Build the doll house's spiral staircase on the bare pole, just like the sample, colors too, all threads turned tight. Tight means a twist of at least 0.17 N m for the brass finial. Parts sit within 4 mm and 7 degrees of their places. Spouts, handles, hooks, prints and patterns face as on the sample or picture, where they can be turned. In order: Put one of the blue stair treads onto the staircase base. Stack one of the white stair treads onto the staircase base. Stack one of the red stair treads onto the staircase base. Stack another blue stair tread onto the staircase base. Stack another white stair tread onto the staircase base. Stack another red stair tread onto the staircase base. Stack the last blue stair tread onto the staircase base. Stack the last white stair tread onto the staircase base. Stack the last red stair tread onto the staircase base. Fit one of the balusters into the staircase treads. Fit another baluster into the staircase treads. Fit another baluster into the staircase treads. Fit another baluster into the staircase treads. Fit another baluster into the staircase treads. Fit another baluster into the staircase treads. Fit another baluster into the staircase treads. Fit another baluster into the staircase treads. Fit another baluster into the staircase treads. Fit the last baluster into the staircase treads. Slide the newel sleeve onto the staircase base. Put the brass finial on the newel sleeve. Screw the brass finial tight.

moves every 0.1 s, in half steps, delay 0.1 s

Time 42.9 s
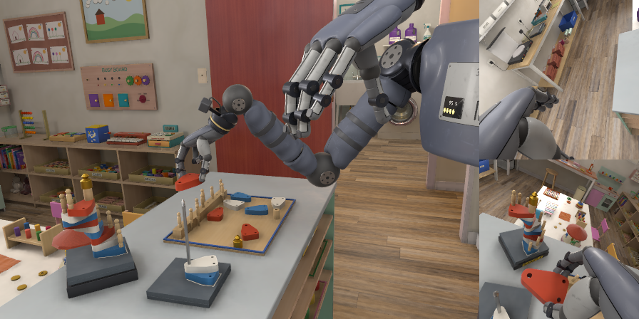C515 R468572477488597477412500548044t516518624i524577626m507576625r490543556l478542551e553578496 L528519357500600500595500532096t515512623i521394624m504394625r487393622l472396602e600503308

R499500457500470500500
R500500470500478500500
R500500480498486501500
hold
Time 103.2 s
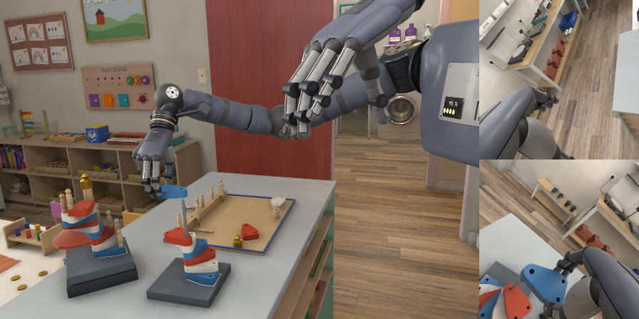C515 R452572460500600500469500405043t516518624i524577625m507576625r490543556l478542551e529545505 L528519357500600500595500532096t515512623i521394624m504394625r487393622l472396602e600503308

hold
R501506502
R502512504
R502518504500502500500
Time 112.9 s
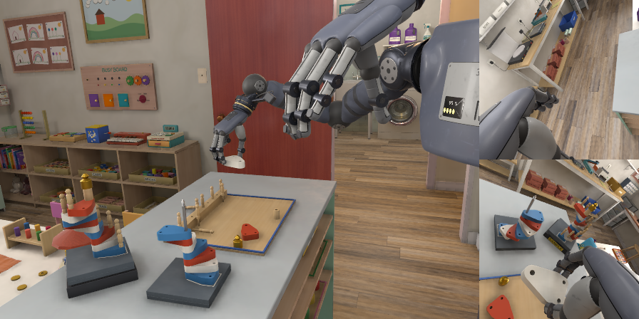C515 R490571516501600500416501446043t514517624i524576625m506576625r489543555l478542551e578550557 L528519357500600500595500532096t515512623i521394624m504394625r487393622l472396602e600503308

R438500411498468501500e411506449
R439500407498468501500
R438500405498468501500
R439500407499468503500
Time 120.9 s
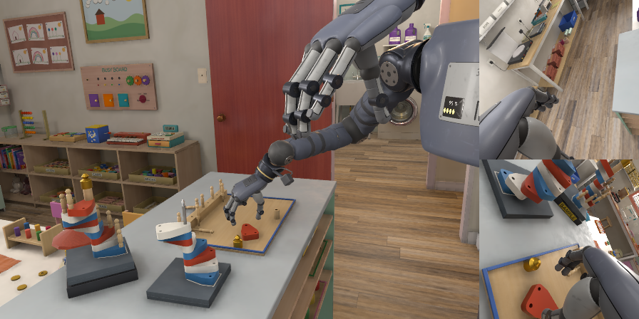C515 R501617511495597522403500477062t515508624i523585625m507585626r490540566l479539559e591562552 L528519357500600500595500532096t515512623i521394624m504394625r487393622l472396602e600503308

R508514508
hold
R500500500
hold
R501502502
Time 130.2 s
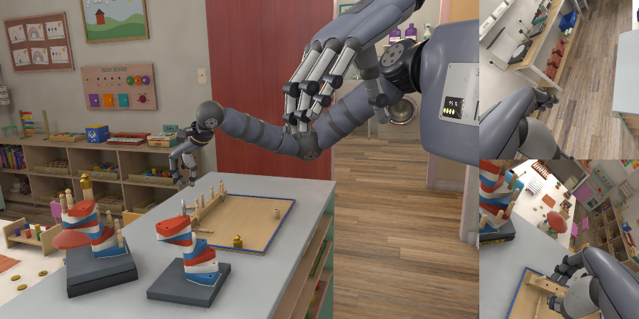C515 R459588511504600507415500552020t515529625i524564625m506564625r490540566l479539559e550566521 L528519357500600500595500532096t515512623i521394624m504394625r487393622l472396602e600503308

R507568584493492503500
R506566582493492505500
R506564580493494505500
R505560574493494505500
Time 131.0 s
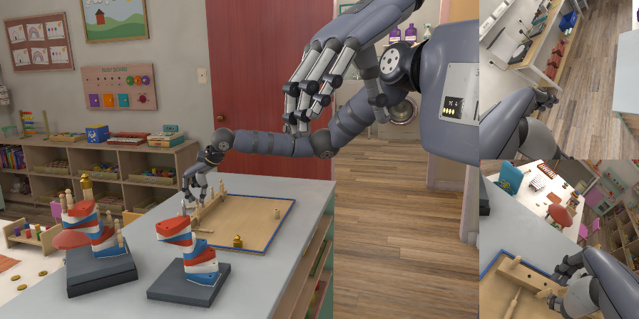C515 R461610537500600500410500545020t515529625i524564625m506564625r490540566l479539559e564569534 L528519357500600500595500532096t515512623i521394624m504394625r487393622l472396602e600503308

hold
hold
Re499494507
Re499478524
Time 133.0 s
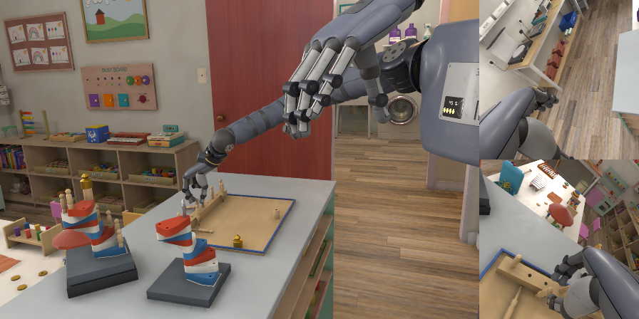C515 R461609537500600500411500545020t515529625i524564625m506564625r490540566l479539559e555533552 L528519357500600500595500532096t515512623i521394624m504394625r487393622l472396602e600502308

Re489474500
Re488474498
Re488476497
Re488474497
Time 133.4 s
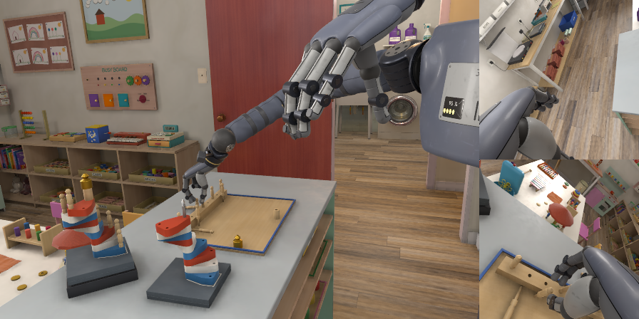C515 R461609537500600500411500545020t515529625i524564625m506564625r490540566l479539559e553529552 L528519357500600500595500532096t515512623i521394624m504394625r487393622l472396602e600503308

Re488474497
Re487476495
Re489474494
Re486478493
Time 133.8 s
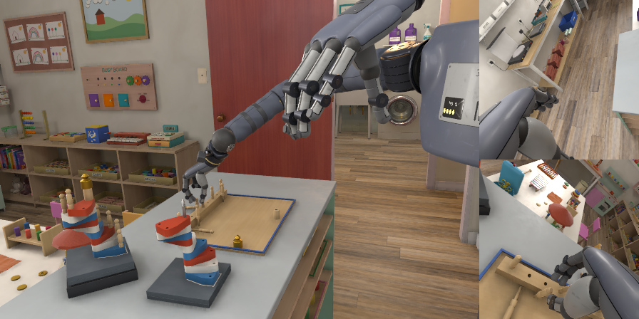C515 R461609537500600499411500545020t515529625i524564625m506564625r490540566l479539559e550522551 L528519357500600500595500532096t515512623i521394624m504394625r487393622l472396602e600502308

R501500502
hold
hold
hold
R500512500
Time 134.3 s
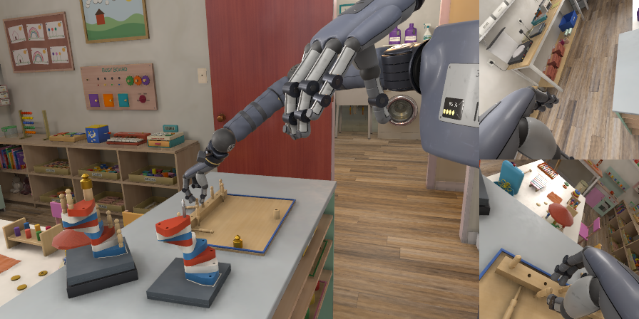C515 R461609537500600500411500545020t515529625i524564625m506564625r490540566l479539559e549520551 L528519357500600500595500532096t515512623i521394624m504394625r487393622l472396602e600503308

R499526498
R499532498
R498530501t500505500i500496500m500496500
R500522500m500495500e489506489
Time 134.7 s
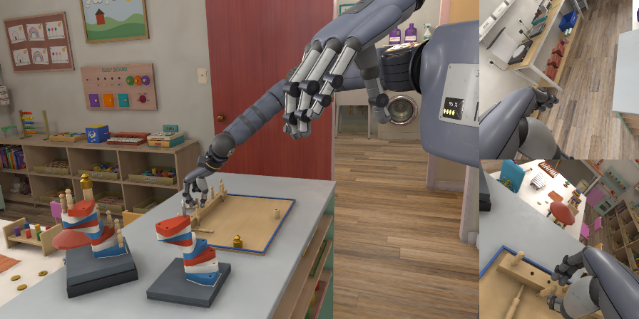C515 R461614537500600500411500545020t515529625i524564625m506564625r490540566l479539559e548522549 L528519357500600500595500532096t515512623i521394624m504394625r487393622l472396602e600503308

R500516500t500505500i500495500m500495500e489500489
R500508500t500505500i500495500m500495500e493502494
Rt500505500i500495500m500495500
Rt500505500i500495500m500495500
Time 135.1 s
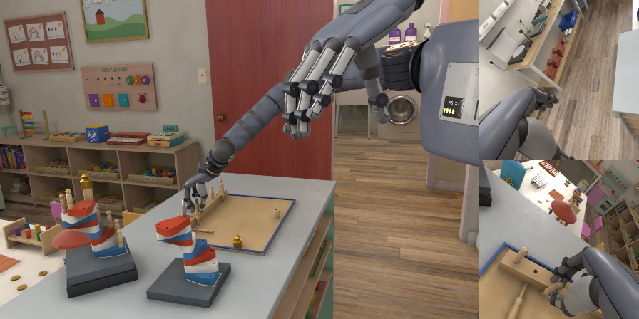C515 R461618537500600500411500545009t515535625i524559625m506559625r490540566l479539559e546523547 L528519357500600500595500532096t515512623i521394624m504394625r487393622l472396602e600502308

Rt500500499i500498500m500497500
R500498500t500506498i499498499m500498499
R500488500t501511496i499496498m500497497r500500498l500501498
R500474500t501515495i499495498m500495497r500500497l501500497
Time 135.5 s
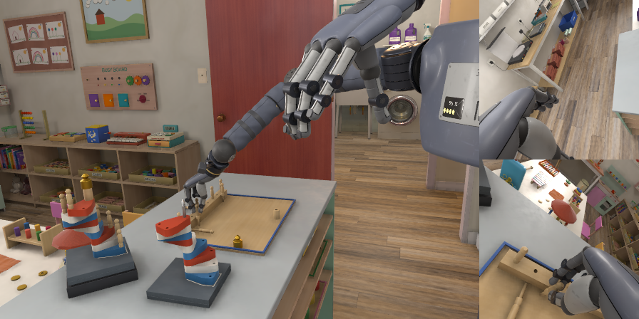C515 R461618537500600500411500545005t515536625i524556626m506556626r490540566l479539559e546523547 L528519357500600500595500532096t515512623i521394624m504394625r487393622l472396602e600503308

R501450497502502499500l501500497
R502428490502504499500i499494498m499494497r500500497l501500498
R504412474500508500500t501512496r500500497l500500498
R508408457500516500500l500500498
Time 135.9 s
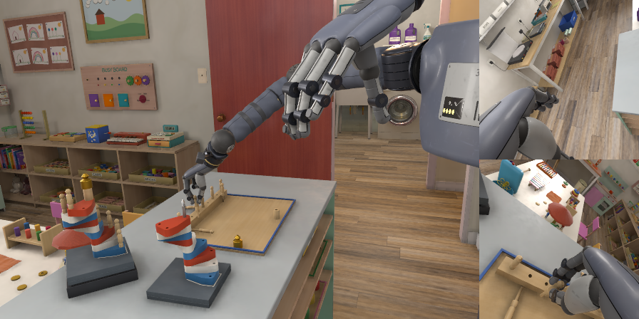C515 R461605536500600501412500547002t515539624i524556625m506556625r490540562l479539556e550518551 L528519357500600500595500532096t515512623i521394624m504394625r487393622l472396602e600503308

R512412441500522500500r500500497l500500498
R513418427500526500500e485476489
R512422421500530500500r500501497l500501498e470476476
R512426417503532501500
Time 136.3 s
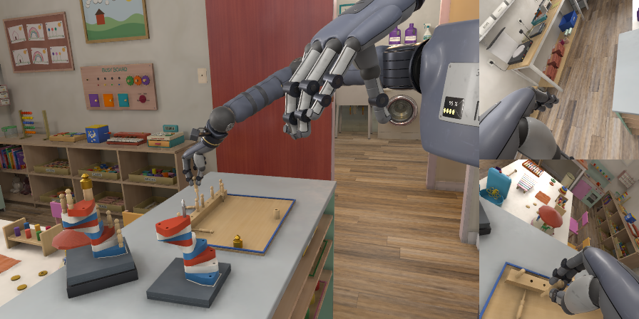C515 R463589525499600500419499559002t515539624i524556625m506556625r490540559l479539554e549515551 L528519357500600500595500532096t515512623i521394624m504394625r487393622l472396602e600503308

R515438411502534499500
R516452404500536500500r499501499l500501499
R518472399500536500500e443490431
R517490397502538499500e440494419
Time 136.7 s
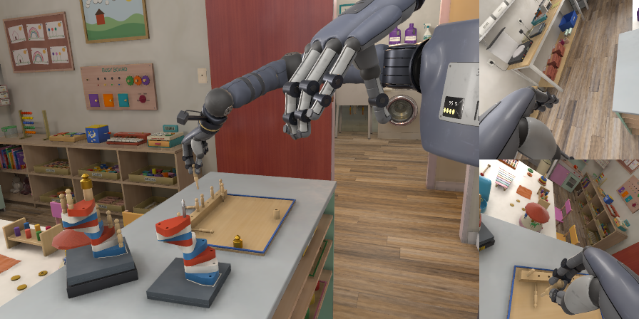C515 R466575507498600501436498577002t515539624i524556625m506556625r490541557l479540552e540511542 L528519357500600500595500532096t515512623i521394624m504394625r487393622l472396602e600502308

R517500397502538499500i498493498r500501499l500501499e439504408
R518510399502538499500e445512406
R517526402503538501500e453518398
R516542404503536501500
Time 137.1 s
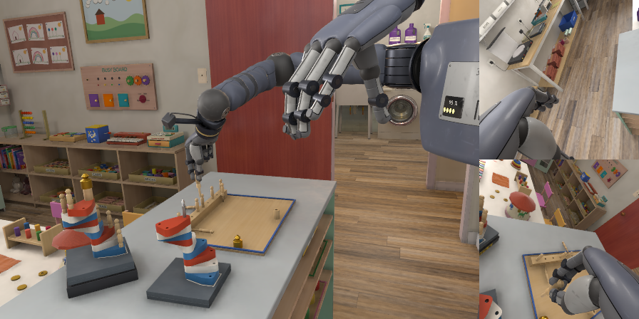C515 R470575485499600503460497592002t515539624i524556626m506556625r490542556l478542551e528512524 L528519357500600500595500532096t515512623i521394624m504394625r487393622l472396602e600502308

R516558411500534500500
R516568415500532500500
R516574419500530500500
R514574420500528500500
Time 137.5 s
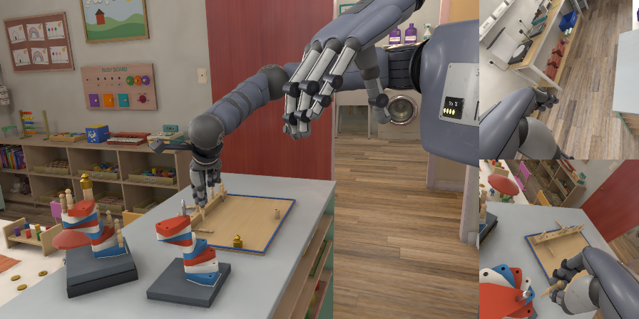C515 R474588463499600504488496599002t515539624i524556626m506556625r490542556l478542551e521523497 L528519357500600500595500532096t515512623i521394624m504394625r487393622l472396602e600503308

R512574432501526502500e502544403
R509568444501520502500t503511496i498493497m500495498r500501500e510540415
R506550467500512500500
R503532486500506500500
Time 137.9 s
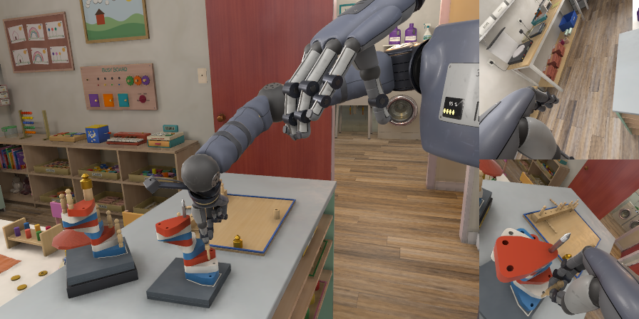C515 R476602450500600505504495600002t515539624i524556626m506556625r490542556l478542551e522530482 L528519357500600500595500532096t515512623i521394624m504394625r487393622l472396602e600503308

R502516499t502509497i498494497m500496498
R501504502t502507498i499495498m500497499
hold
hold
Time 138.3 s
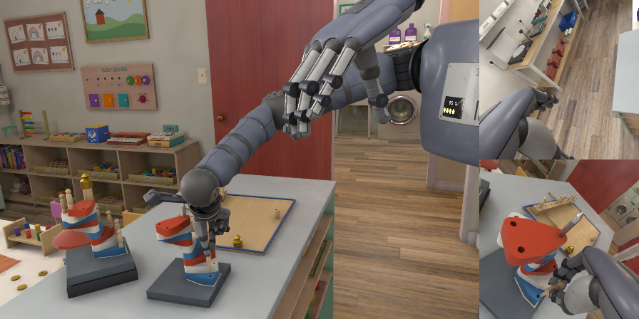C515 R477606449500600505507495600003t515538624i524556625m506556625r490543556l478542551e523533478 L528519357500600500595500532096t515512623i521394624m504394625r487393622l472396602e600502308

hold
R500500500
R502506499
R504514500503500501500
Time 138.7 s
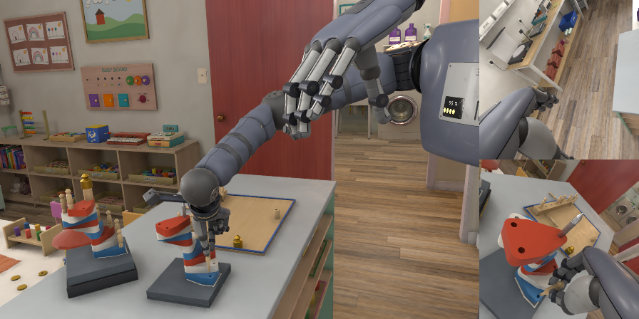C515 R477606448500600505506495600003t516538624i524556625m506555625r490543556l478542551e523533478 L528519357500600500595500532096t515512623i521394624m504394625r487393622l472396602e600502308

R504520500504500500500
R502520499
R500518500
R501518502
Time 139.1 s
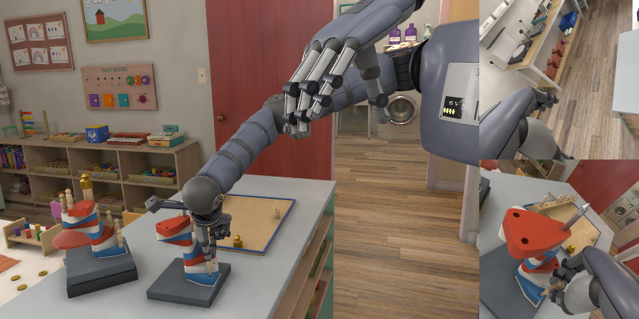C515 R477610448500600507506493600003t516538624i524556625m506555625r490543556l478542551e524536476 L528519357500600500595500532096t515512623i521394624m504394625r487393622l472396602e600502308

R502516504
Rt501510497i498493498
R500510500t501511496i498493497m500496498
hold
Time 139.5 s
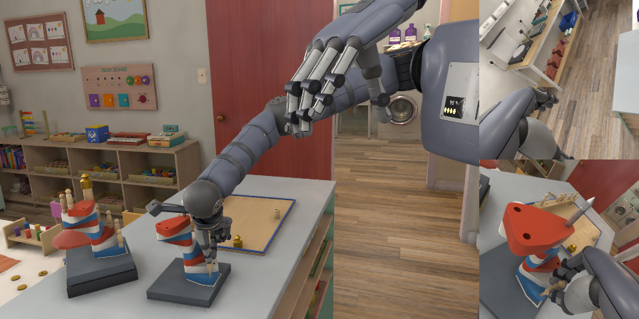C515 R477611449499600507507493600002t515538624i524556625m506555625r490543556l478542551e524537476 L528519357500600500595500532096t515512623i521394624m504394625r487393622l472396602e600502308

Rm500495498
R500506500
R500502500
R500496500
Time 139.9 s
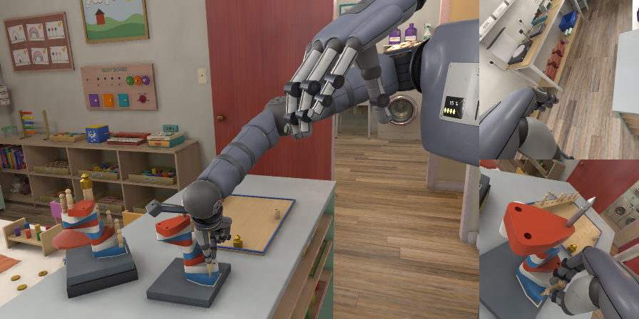C515 R477611449499600507506493600002t515539624i524556625m506555625r490543556l478542551e524537475 L528519357500600500595500532096t515512623i521394624m504394625r487393622l472396602e600503308

R500492500
R500488500
R502486499502500499500
R502486499504500498500
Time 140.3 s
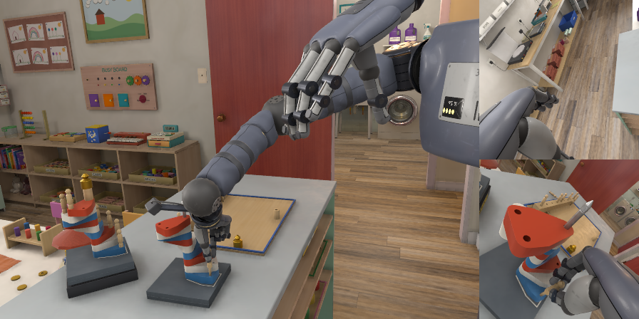C515 R477610449500600507506493600002t515539624i524556625m506555625r490543556l478542551e524536476 L527519357500600500595500532096t515512623i521394624m504394625r487393622l472396602e600503308

R500486500506500498500
R500492500
R502498499
R500500500
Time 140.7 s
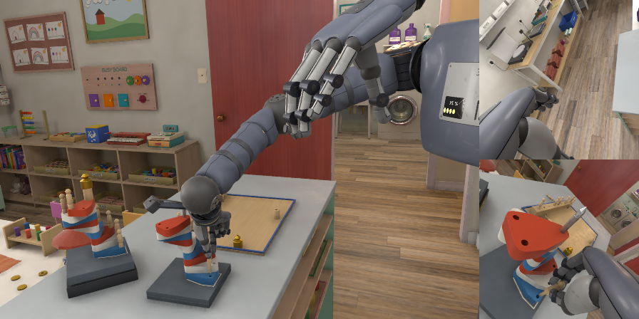C515 R477608449501599510506490599002t515539624i524556625m506555625r490543556l478542551e524535475 L528519357500600500595500532096t515512623i521394624m504394625r487393622l472396602e600502308

hold
hold
R501504502
R501510502497500499500
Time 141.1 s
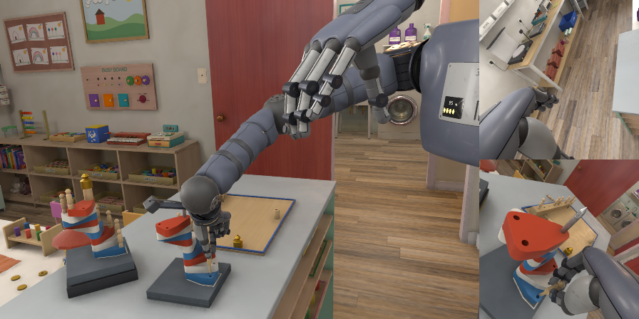C515 R477608449501600510506490599002t515539624i524556625m506555625r490543556l478542551e524535475 L528519357500600500595500532096t515512623i521394624m504394625r487393622l472396602e600502308

R501516502
R499516503
R501518502
R501522502
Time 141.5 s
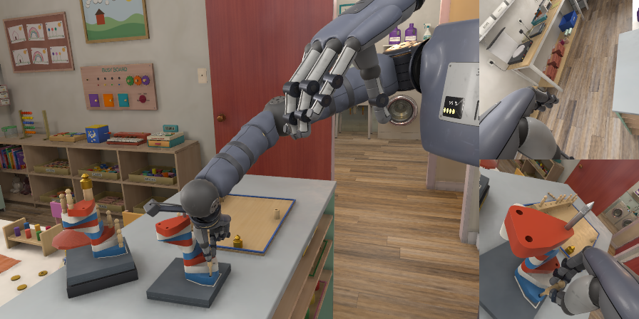C515 R477610449501600509506491599002t515539624i524556625m506555625r490543556l478542551e525536475 L528519357500600500595500532096t515512623i521394624m504394625r487393622l472396602e600502308

R501522502
hold
Rt501512496i499495499
hold
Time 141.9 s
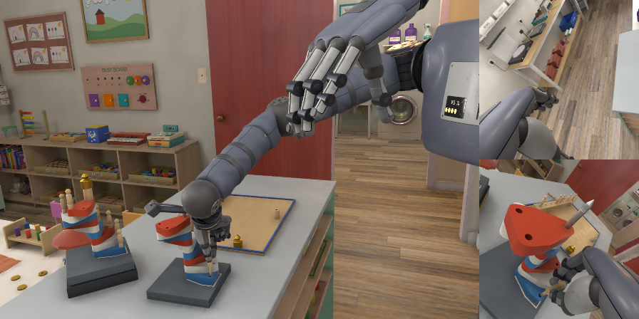C515 R477610449501600509506491599002t515538624i523555624m506555624r490543556l478542551e525537474 L528519357500600500595500532096t515512623i521394624m504394625r487393622l472396602e600502308

hold
R503516501
R503510501
R501506502
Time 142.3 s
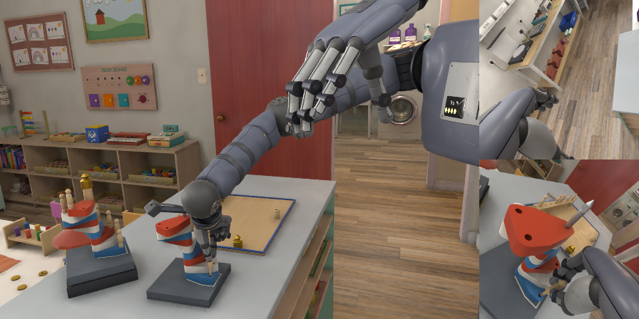C515 R477610449501600509506491599002t515539623i524556625m506555625r490543556l478542551e525537474 L528519357500600500595500532096t515512623i521394624m504394625r487393622l472396602e600503308

R499500503
R501496502498500501500
R500494500
R500490500499500503500
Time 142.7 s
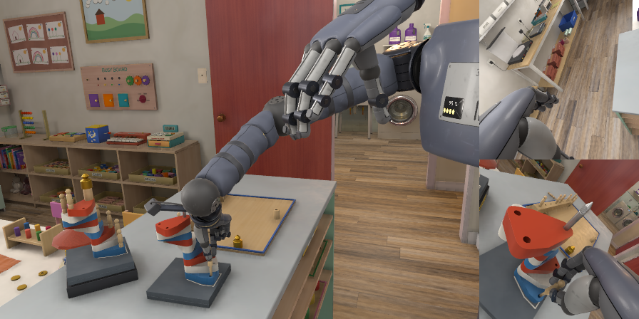C515 R477610449501600508506492599002t515539624i524556625m506556625r490543556l478542551e524536476 L527519357500600500595500532096t515512623i521394624m504394625r487393622l472396602e600503308

R500488500499500503500e494484507
Re495488504
R500498500
hold
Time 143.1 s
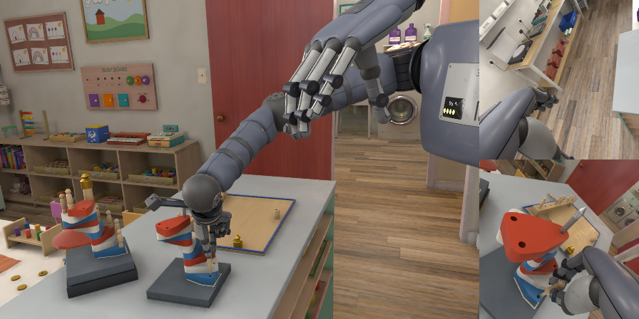C515 R477608449500600508506492600002t515539624i524556625m506556625r490543556l478542551e523534477 L528519357500600500595500532096t515512623i521394624m504394625r487393622l472396602e600503308

hold
R501504497503500501500
R501510497507500501500
R501514497
R502516499503500501500
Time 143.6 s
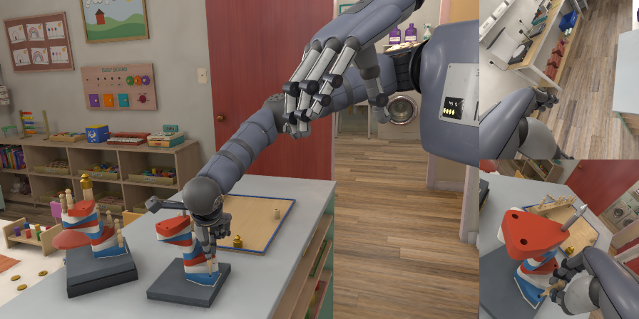C515 R477609449499599510506490599002t515539624i524556625m506556625r490543556l478542551e524535475 L528519357500600500595500532096t515512623i521394624m504394625r487393622l472396602e600503308

R501518502
R501518502
R503516501
Rm500494497
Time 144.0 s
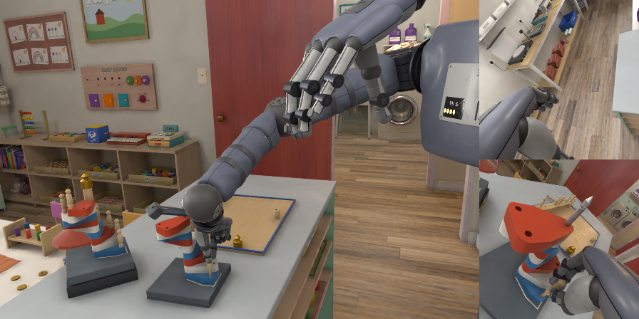C515 R477611449499599512507489599002t515540623i524556625m506556625r490543556l478542551e525537473 L528519357500600500595500532096t515512623i521394624m504394625r487393622l472396602e600503308

hold
hold
R500506500t501508498i499495498m499495498
R500500500497500499500t500503499i500498499m500498499
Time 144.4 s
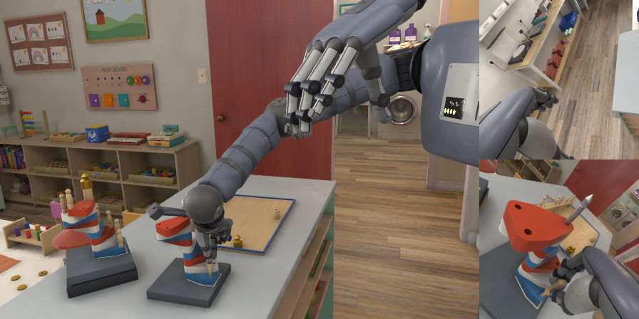C515 R477612449498599512507489599001t515540623i524556625m506556625r490543556l478542551e525537473 L528519357500600500595500532096t515512623i521394624m504394625r487393622l472396602e600503308

R499496503490500498500t500499500i500501500m500501500
R500490504482500499500t500498500i500502500m500502500
R500484506474500500500t500497500i500504500m500503500
R500478506470500500500t500496500i500504500m500504500
